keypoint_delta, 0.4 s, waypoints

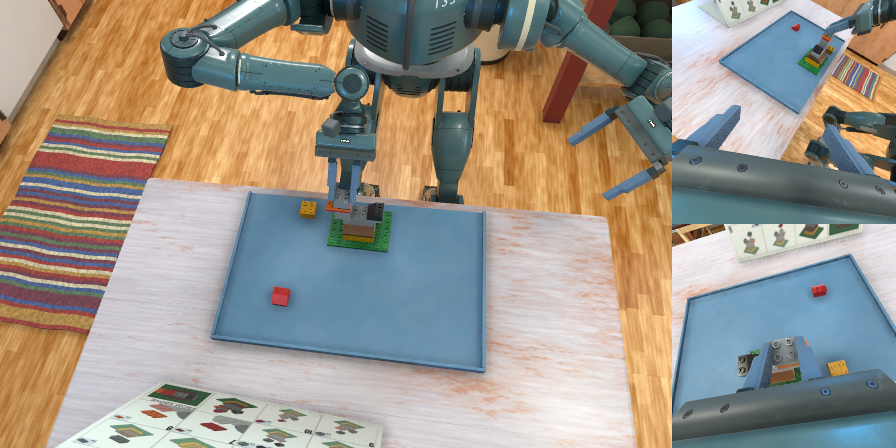R -40 840 540, -12 69 -71, -99 -1 16, 30. L 400 758 531, -74 64 -20, -27 -1 96, 110. Base. Camera 1735, -5 87 49, 100 6 0

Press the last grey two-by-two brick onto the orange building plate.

R499506500472501505532502495 L499500500 B499500500
